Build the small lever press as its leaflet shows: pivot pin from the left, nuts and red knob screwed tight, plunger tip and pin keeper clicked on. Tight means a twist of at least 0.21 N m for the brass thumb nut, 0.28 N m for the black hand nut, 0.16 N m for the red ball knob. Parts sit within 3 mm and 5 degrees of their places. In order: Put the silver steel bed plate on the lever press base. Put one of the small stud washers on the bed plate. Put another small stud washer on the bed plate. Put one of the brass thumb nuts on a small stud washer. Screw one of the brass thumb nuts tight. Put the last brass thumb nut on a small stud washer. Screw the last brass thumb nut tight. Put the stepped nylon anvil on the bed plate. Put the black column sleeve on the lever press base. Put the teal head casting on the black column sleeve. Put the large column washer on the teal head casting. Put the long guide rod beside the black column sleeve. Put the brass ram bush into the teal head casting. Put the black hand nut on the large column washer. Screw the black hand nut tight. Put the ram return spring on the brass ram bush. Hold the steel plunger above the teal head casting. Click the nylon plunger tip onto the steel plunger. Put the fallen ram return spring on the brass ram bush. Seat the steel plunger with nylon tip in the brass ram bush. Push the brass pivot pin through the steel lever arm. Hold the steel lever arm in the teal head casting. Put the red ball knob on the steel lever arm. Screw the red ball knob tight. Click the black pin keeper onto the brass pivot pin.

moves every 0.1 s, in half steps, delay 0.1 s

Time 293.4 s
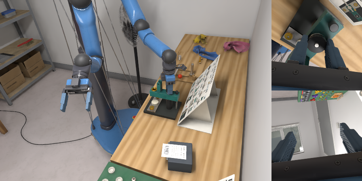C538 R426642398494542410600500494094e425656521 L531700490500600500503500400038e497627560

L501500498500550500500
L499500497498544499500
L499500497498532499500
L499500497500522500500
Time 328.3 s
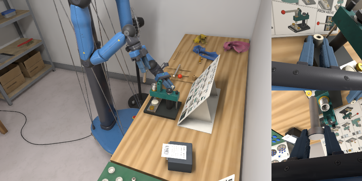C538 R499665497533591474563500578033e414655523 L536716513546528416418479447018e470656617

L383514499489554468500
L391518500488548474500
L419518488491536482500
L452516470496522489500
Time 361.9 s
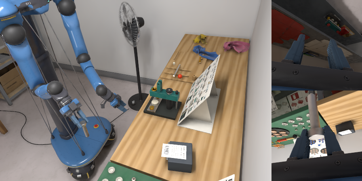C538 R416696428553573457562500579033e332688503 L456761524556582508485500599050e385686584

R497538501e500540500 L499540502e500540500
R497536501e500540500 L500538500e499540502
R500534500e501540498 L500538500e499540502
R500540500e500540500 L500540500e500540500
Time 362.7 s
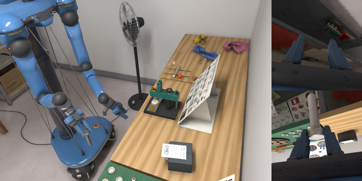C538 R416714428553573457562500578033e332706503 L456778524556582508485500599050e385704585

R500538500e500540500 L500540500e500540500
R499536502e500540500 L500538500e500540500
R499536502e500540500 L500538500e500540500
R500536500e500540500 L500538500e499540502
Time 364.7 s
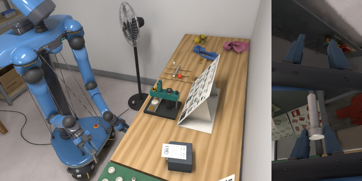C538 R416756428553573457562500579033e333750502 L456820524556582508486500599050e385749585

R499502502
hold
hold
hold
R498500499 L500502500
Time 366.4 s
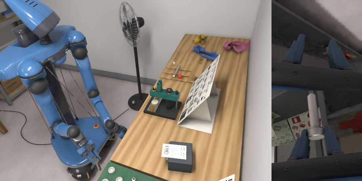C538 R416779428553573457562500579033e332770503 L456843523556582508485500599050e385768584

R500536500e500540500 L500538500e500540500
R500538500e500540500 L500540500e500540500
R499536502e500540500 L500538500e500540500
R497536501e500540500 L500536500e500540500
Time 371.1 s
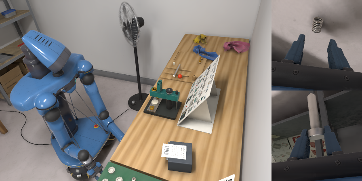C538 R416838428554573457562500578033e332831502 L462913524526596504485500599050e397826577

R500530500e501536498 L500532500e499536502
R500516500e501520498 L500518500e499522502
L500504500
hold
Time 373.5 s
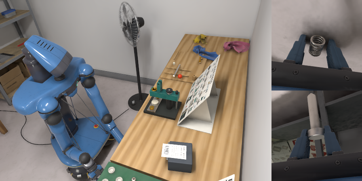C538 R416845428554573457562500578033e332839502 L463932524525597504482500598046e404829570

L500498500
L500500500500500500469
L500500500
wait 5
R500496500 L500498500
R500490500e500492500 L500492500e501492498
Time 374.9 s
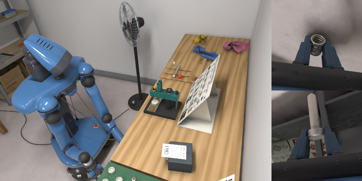C538 R416842428553573457562500578033e333836502 L463929524525597505482500598027e404826570

R498456499e500460500 L500458500e499462502
R498452499e504460497 L500452500e496462505
R500448500e504460497 L500450500e495464506
R500450500e504460497 L500454500e496464505
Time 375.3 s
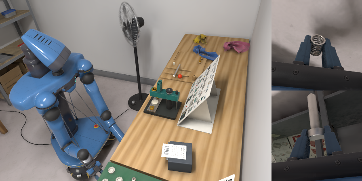C538 R415832428553573457562500579033e333827502 L463919524525597505482500598027e403818570

R500456500e500460500 L499458502e499462502
R499456502e500460500 L500458500e499460502
R499460502e499460502 L500460500e501460498
R500460500e500460500 L500460500e501460498
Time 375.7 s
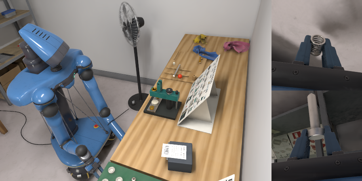C538 R415822428553573457562500578033e333818501 L463910524525597504482500598027e403810571

R500460500e500460500 L500462500e501458498
R500458500e500460500 L500460500e500460500
R499458502e500460500 L500460500e500460500
R499456502e500460500 L500458500e499460502
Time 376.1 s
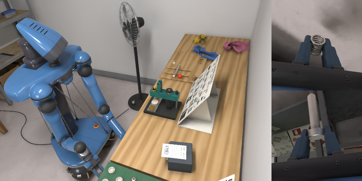C538 R416814428553573457562500578033e333809501 L463901524525597505482500598027e403801571

R500458500e500460500 L500458500e500460500
R500458500e500460500 L500460500e501458498
R500456500e500460500 L500458500e500460500
R499456502e500460500 L500458500e500460500
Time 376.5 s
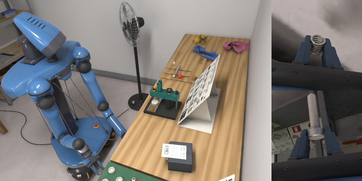C538 R416805428553573457562500579033e333800501 L463892524525597505482500598027e403792571

R499458502e499460502 L499460502e500460500
R500458500e500460500 L500458500e500460500
R500458500e500460500 L500458500e500460500
R498458499e500460500 L500460500e501458498
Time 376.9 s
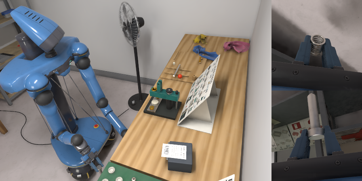C538 R416796428553573457562500579033e333791501 L463883524525597505482500598027e402783571

R497458501e500460500 L500460500e501458498
R499458502e499460502 L500460500e501458498
R500458500e500460500 L500460500e500458500
R500458500e500460500 L500458500e500460500
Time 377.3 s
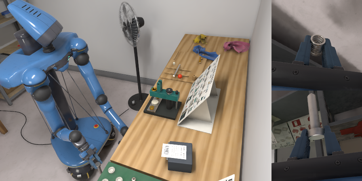C538 R415787428553573457562500578033e333782501 L463874524525597505482500598027e403773571

R500456500e500460500 L500458500e500460500
R499458502e500460500 L500460500e500460500
R499460502e500460500 L500460500e501460498
R500458500e500460500 L500460500e500460500
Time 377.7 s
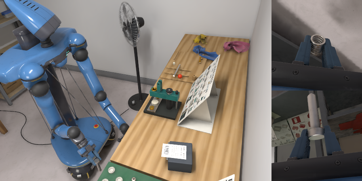C538 R416778428553573457562500578033e333773501 L463865524525597505482500598027e403765571

R500458500e500460500 L500460500e500460500
R499458502e500460500 L500458500e500460500
R499456502e500460500 L500458500e499460502
R500456500e500460500 L499460502e500460500
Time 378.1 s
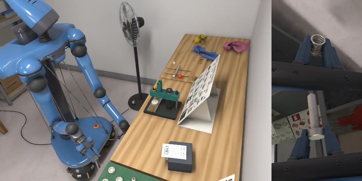C538 R416769428553573457562500578033e333764501 L463856524525597505482500598027e403756571

R500460500e499460502 L499462502e502458496
R500466500e496458505 L500468500e506454492
R497474501e496464505 L501474498e509458491
R497480501e496476503 L500480500e504474495
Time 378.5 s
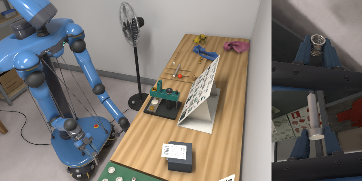C538 R416761428554573457562500578033e333755502 L463848524525597505482500598027e403746570

R500486500e500490500 L500488500e500490500
L500494500
hold
R499496502
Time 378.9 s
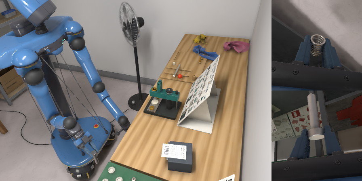C538 R416758428553573457562500578033e332752502 L463845524525597505482500598027e404742570

hold
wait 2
R500492500 L500494500e501494498
R500486500e500488500 L500486500e500486500
R499478502e500480500 L500478500e500480500
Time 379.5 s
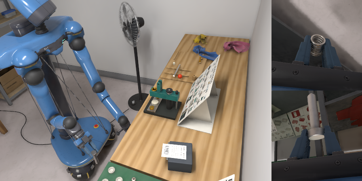C538 R416758428553573457562500579033e332752502 L463845524525597505482500598027e404742570

R497470501e500474500 L500474500e500474500
R498464499e500466500 L500466500e501466498
R500458500e500460500 L500460500e500462500
R499452502e501460498 L499454502e496462505
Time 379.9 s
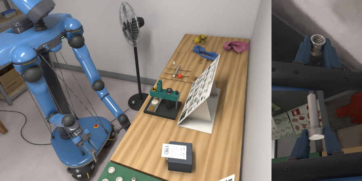C538 R415752428553573457562500578033e333746502 L463839524525597505482500598027e404736570

R499446502e504460495 L499448502e491466509
R500448500e504460495 L500450500e495464506
R500456500e501460498 L500458500e500460500
R500460500e499460502 L500462500e501458498
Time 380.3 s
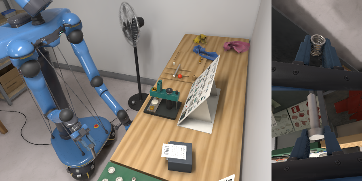C538 R416741428553573457562500579033e333737501 L463828524525597504482500598027e403728571

R499460502e499460502 L500460500e501460498
R499458502e500460500 L500458500e499460502
R499456502e501460498 L497458501e499462502
R500456500e500460500 L499460502e500460500
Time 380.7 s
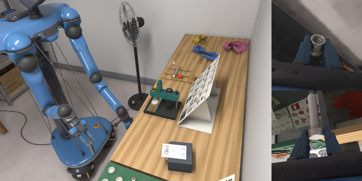C538 R416733428553573457562500578033e333728501 L463820524525597504482500598027e403719571

R500456500e500460500 L500458500e500460500
R499458502e500460500 L500458500e501460498
R499460502e499460502 L500462500e501458498
R497456501e500460500 L500458500e500460500
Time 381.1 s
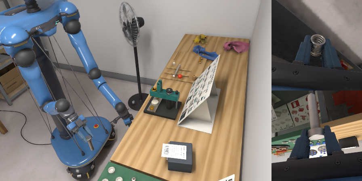C538 R416724428553573457562500578033e333719501 L463811524525597505482500598027e403710571

R498456499e500460500 L500458500e500460500
R500458500e500460500 L499460502e501460498
R500456500e500460500 L500458500e500460500
R499456502e500460500 L500458500e500460500
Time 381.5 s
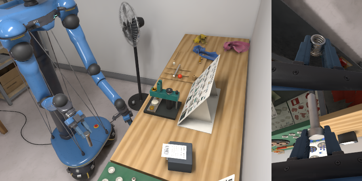C538 R416715428554573457562500578033e333710501 L463802524525597505482500598027e403701571

R499458502e500460500 L499460502e500460500
R499460502e499460502 L500462500e501458498
R499458502e500460500 L500458500e500460500
R500458500e500460500 L500458500e500460500
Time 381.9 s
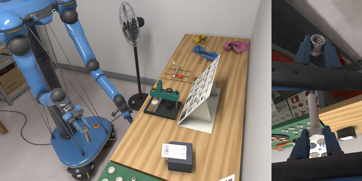C538 R416706428553573457562500578033e333701501 L463793524525597505482500598027e403692571

R500458500e500460500 L499460502e500460500
R499456502e500460500 L500458500e500460500
R499456502e500460500 L500458500e500460500
R500458500e500460500 L497458501e500460500
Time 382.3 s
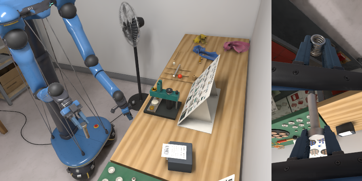C538 R416697428553573457562500578033e333692501 L463784524525597505482500598027e403683571

R498458499e500458500 L500460500e501458498
R497458501e500460500 L500460500e501458498
R499458502e500460500 L500458500e500460500
R499456502e500460500 L499458502e499460502
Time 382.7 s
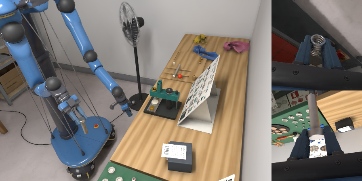C538 R415688428553573457562500578033e333683501 L463775524525597505482500598027e403674571

R499456502e500460500 L499460502e500460500
R499458502e500460500 L500460500e501460498
R500460500e500460500 L500460500e501460498
R500464500e497460501 L500464500e504456495
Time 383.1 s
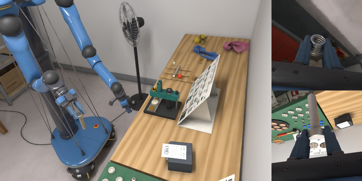C538 R416679428553573457562500578033e333674501 L463766524525597505482500598027e403665571

R499470502e496460505 L500472500e509454491
R499478502e496472503 L500478500e505468494
R500486500e499486502 L500486500e501484498
R497492501
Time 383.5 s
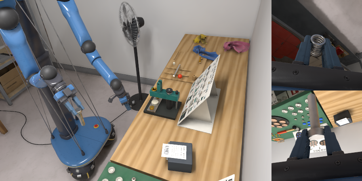C538 R416673428554573457562500578033e332666502 L463760524525597505482500598027e404656570

L500496500
hold
hold
hold
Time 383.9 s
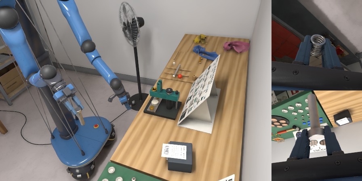C538 R415672428553573457562500578033e332666502 L463759524525597504482500598027e404656570

L500486500
L500470500
L499448502
L499428502
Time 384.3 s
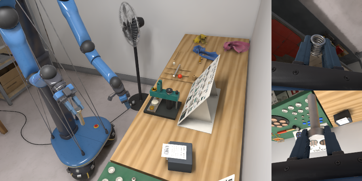C538 R416672428553573457562500579033e332666502 L463754524525597504482500598027e402658572

R499496502 L499418502
L500416500
L498420499503506504500
L495428497504516506500
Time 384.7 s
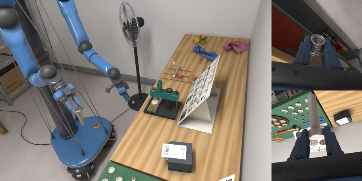C538 R415672428554573457562500579033e332666502 L463736524525597504483500598027e396661579

L489444495506532514500
L483460494510548520500
L481470493513560524500
L478476494515566523500
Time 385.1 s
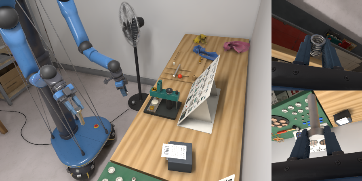C538 R416672428554573457562500579033e332666502 L460725523515599504512495599027e396661579

L478478496518568522500
L478478496521570521500
L479478497524568518500
L481478498525568517500
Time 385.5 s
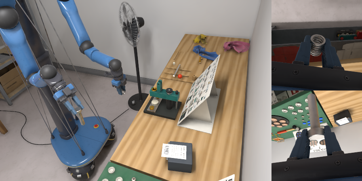C538 R416672428553573457562500578033e332666502 L455721522502599514562488578027e400659574

L483476498527568513500
L485474499529568509500
L487474498528568507500
L487476498529568505500
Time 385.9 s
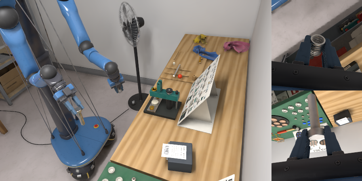C538 R416672428553573457562500578033e332666502 L451716521506594533593483532027e401656567

L488476497529570501500
L489474495529570496500
L491474496530568492500
L492474494529568490500
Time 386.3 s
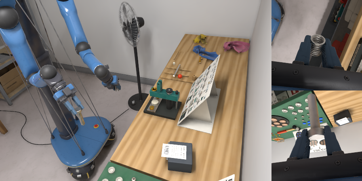C538 R416672428553573457562500578033e332666502 L449710520527586544595482476027e396656565

L494474490526568488500
L493474488525568485500
L493474488524568483500
L491474487521568479500
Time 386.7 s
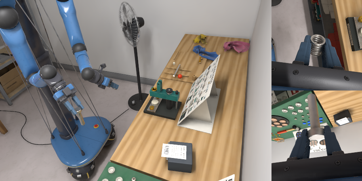C538 R416672428553573457562500578033e332666502 L448704518557572538568484429027e388660569

L492472485518570477500
L491472482516570477500
L490474480513568473500
L486474478509568471500
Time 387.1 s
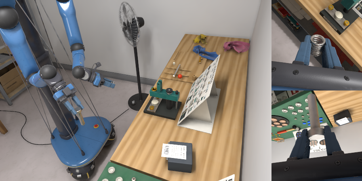C538 R416672428554573457562500579033e332666502 L446698514582557509519488403027e380664584

L484472479507570472500
L484472479503568470500
L482474478501566471500
L481478480499560475500
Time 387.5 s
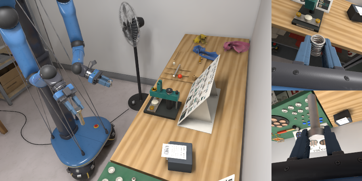C538 R416672428554573457562500579033e332666502 L442692509586538467466495406027e376666604

L485484486498546481500
L488488492497530488500
L494494495496514494500
L498498499498504499500
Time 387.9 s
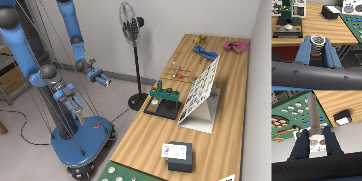C538 R416672428554573457562500579033e332666502 L439689506576527441439500421027e372664616

hold
hold
hold
L500500500 B503502500
B509504500
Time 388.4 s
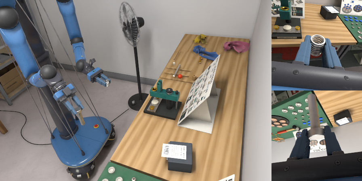C538 R416672428554573457562500578033e332666502 L439689506576527441438500421027e371664617

B515507499
B520509499
B525512499
B529514499
